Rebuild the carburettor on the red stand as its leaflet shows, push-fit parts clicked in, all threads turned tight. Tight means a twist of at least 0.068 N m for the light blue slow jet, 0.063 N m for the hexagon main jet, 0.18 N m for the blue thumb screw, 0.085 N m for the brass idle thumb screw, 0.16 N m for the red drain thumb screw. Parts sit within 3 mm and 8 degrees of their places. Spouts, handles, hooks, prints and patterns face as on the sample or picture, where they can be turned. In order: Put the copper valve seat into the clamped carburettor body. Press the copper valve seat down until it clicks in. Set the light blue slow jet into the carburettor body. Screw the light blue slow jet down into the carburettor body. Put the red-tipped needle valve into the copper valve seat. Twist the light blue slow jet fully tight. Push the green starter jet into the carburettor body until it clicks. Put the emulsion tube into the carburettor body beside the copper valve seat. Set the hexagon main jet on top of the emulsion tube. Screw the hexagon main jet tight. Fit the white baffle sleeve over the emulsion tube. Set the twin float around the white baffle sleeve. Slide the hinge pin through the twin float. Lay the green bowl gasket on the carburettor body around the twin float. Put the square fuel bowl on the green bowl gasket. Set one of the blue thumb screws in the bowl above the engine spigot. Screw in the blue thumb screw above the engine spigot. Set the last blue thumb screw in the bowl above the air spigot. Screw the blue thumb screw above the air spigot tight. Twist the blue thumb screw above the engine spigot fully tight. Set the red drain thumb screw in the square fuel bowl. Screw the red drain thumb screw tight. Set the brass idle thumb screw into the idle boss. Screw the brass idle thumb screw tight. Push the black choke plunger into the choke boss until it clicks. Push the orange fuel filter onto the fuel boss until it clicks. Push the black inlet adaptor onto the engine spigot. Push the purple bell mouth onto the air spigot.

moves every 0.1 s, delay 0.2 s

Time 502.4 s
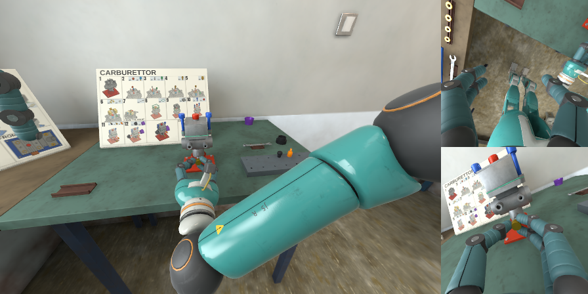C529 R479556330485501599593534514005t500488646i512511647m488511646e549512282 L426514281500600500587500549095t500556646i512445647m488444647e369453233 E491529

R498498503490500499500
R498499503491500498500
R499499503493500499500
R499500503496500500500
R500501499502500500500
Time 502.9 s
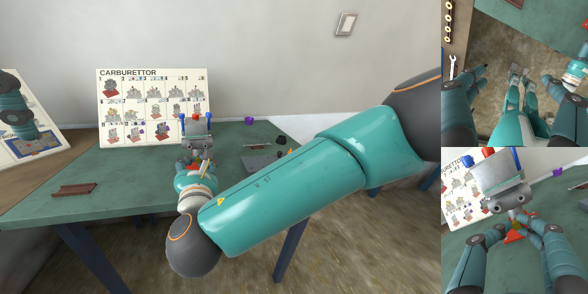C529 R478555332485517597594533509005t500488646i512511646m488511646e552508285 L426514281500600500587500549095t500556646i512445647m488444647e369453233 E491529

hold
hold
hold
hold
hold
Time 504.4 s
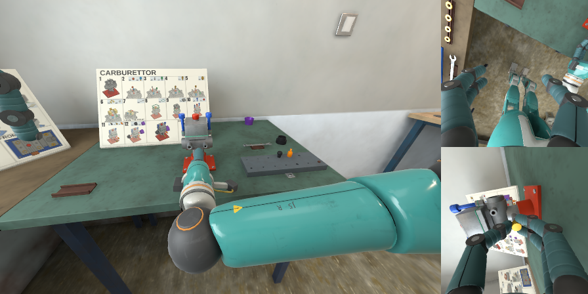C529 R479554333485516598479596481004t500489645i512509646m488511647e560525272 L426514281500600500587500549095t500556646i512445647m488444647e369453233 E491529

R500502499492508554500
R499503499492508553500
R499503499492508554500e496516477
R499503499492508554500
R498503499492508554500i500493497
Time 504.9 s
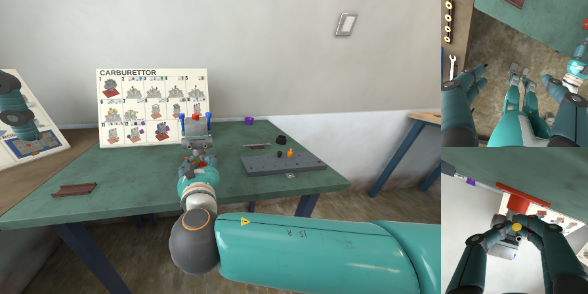C529 R480555333485515598406529481004t500488645i512509646m488511646e561535260 L426514281500600500587500549095t500556646i512445647m488444647e369453233 E491529

R498503498492508554500e492513478
R497503498492508553500
R497502499492508553500
R497502499492508554500e490509480
R496502499492507554500m500490496
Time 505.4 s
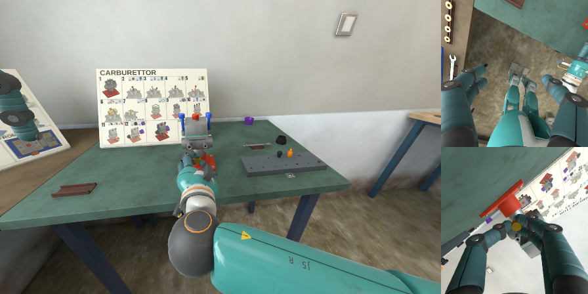C529 R480556333486515598432427502005t500489645i512510646m488511646e556543245 L426514281500600500587500549095t500556646i512445647m488444647e369453233 E491529

R496502499492507554500
R496501499492508554500
R496501498492508555500e487504482
R496500499492507551500
R497500499495504531500
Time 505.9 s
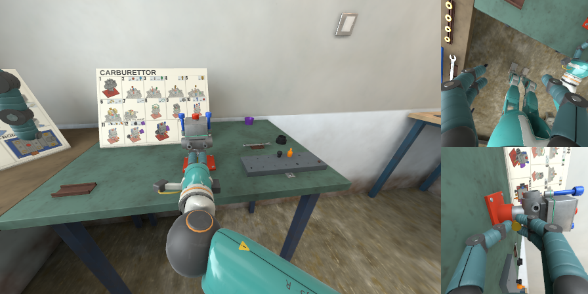C529 R479556333486516598516403518005t500489645i512510646m488511646e551546236 L426514281500600500587500549095t500556646i512445647m488444647e369453233 E491529

R497501499498501511500
hold
hold
R500500500500500500500
hold
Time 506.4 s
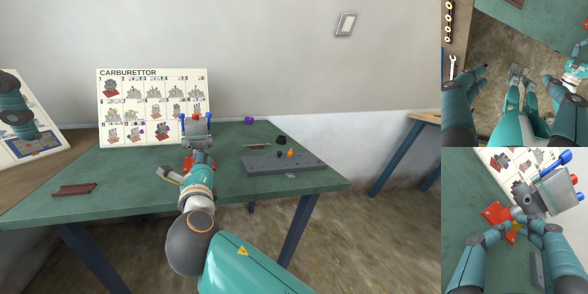C529 R479556332486516598552418521005t500488646i512510646m488511646e548547232 L426514281500600500587500549095t500556646i512445647m488444647e369453233 E491529

hold
hold
R500500500500500500500
hold
hold
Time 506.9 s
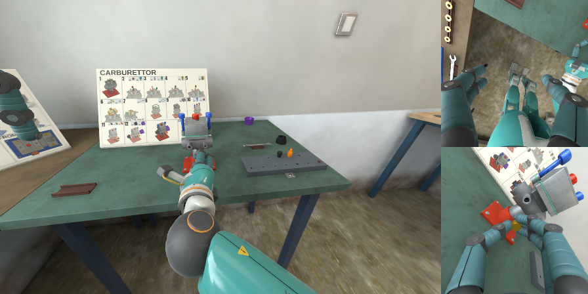C529 R479556333486516598553418521005t500488646i512510646m488511646e549547232 L426514281500600500587500549095t500556646i512445647m488444647e369453233 E491529

hold
Ri500494498
Rt500506498i500497499m500495499
Rt500499500i500501500m500501500
Rt500498500i500502500m500502500
Rt500497500i500503500m500503500
Rt500496500i500504500m500504500
Rt500493500i500508500m500507500
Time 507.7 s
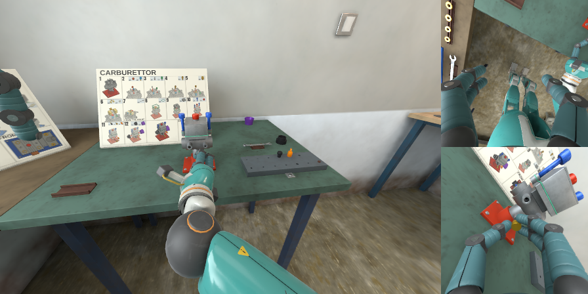C529 R479556332486516598553418521008t500487646i512511646m488513646e549547232 L426514281500600500587500549095t500556646i512445647m488444647e369453233 E491529

Ri500509501m500507500
Ri500509501m500507500
Ri500508501
Ri500503501m500501500
R500500500501497486500i500499500m500498500
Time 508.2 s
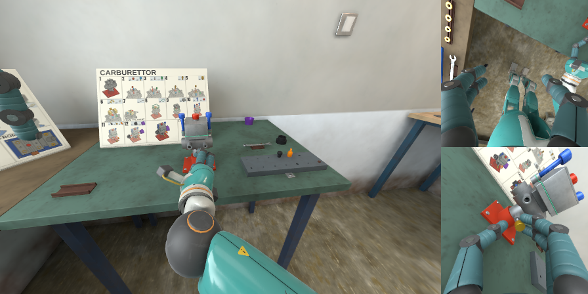C529 R479556332486516598553418521023t500480646i512519646m488520646e549547232 L426514281500600500587500549095t500556646i512445647m488444647e369453233 E491529

R500500500502493465500i500497500m500497500
R500500500503491450500e512496520
R501500500504490445500
R501500500505489443500
R501499500506488443500e515490527
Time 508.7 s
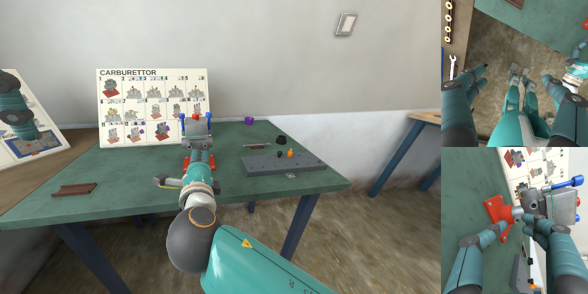C529 R479556332485519597510403521024t500479646i512520647m488520647e552546237 L426514281500600500587500549095t500556646i512445647m488444647e369453233 E491529

R501499501507487443500
R502500501508487443500
R501500501508488444500e510485527
R500499501508488443500
R500498501508487443500
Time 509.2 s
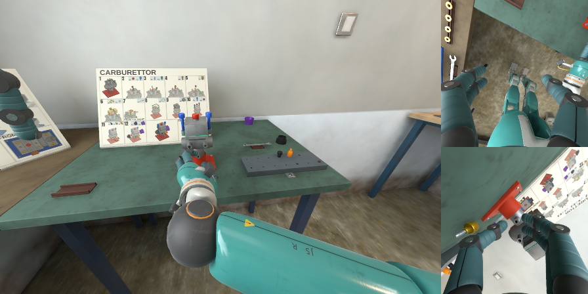C529 R480555332485522597417444500023t500479646i512520647m488520647e559541250 L426514281500600500587500549095t500556646i512445647m488444647e369453233 E491529

R500499500508487442500e505480528
R500498501508488443500
R500498501508488443500
R499500500507488443500e498476526
R499499500508488443500
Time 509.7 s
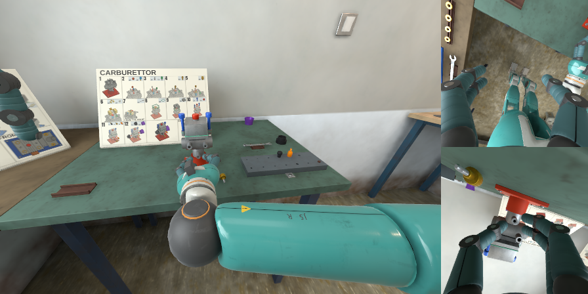C529 R480555333485521597414546477023t500479646i512520647m488520647e562531265 L426514281500600500587500549095t500556646i512445647m488444647e369453233 E491529

R499499501508488443500
R499500500507488443500
R499500500507488444500e489472522
R499500500508487443500
R499500501508488444500
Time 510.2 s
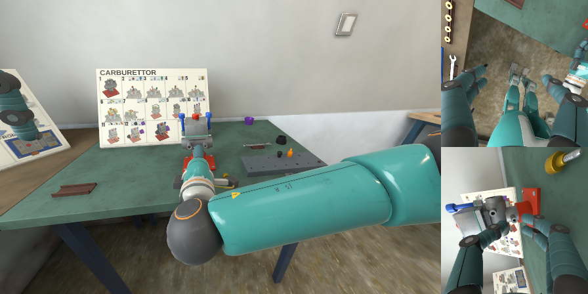C529 R479555333485521597505598479023t500479646i512520647m488520647e559518278 L426514281500600500587500549095t500556646i512445647m488444647e369453233 E491529

R498501500510489444500
R498501499511489444500
R499501499511490444500
R500501500509492454500
R500501500505496476500
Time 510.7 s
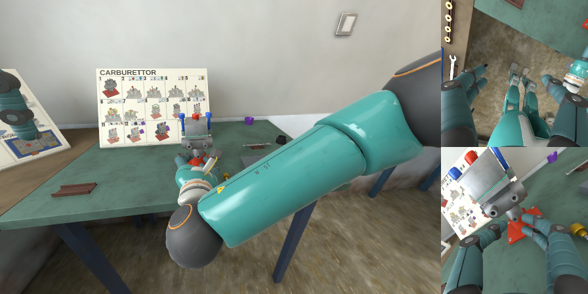C529 R478555332485519597590543506023t500479646i512520647m488520647e550504287 L426514281500600500587500549095t500556646i512445647m488444647e369453233 E491529

hold
hold
hold
R500500500500500500500t500506500i500495500m500495500
hold
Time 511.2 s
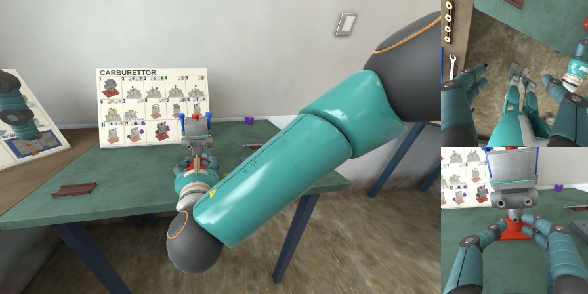C529 R478555332485516598599502515023t500479646i512520647m488520647e545499288 L426514281500600500587500549095t500556646i512445647m488444647e369453233 E491529

Rt500506500i500495500m500495500
Rt500506500i500495500m500495500
Rt500506500i500495500m500495500
Rt500506500i500495500m500495500
Rt500506500i500494500m500495500
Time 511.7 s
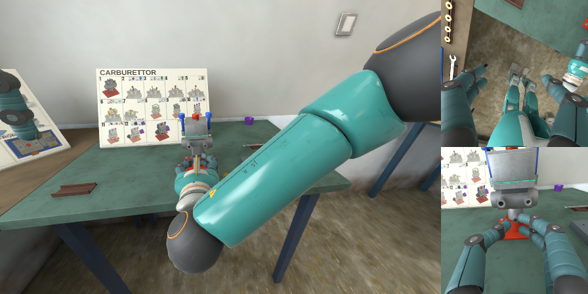C529 R478555332485516598599501515009t500487646i512514647m488514647e545499288 L426514281500600500587500549095t500556646i512445647m488444647e369453233 E491529

Rt500505500i500494500m500495500
R500500500498502510500i500494500m500495500
R500500500495505531500t500502499i500498499m500499499
R500500500493507547500t500507497i500495498m500495498
R501499500493508551500t500511494i500492496m500492496e517521491
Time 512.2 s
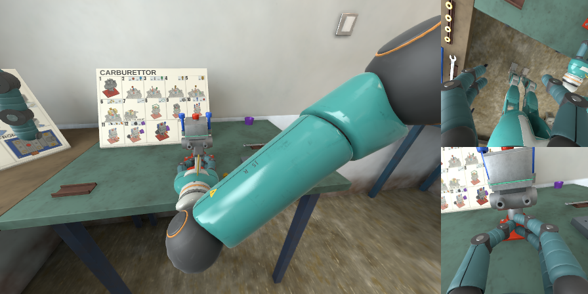C529 R478555332485516598598514513000t500494646i512506647m488507647e546500288 L426514281500600500587500549095t500556646i512445647m488444647e369453233 E491529

R501499500493508552500t500516491i500487494m500487495
R501499500493508553500t500510495i500491496m500492497
R501500500493508553500t500503499i500497499m500498500
R500500500493508553500t500501500i500499500m500501500
R501500500493508553500t500501500i500499500e509521484
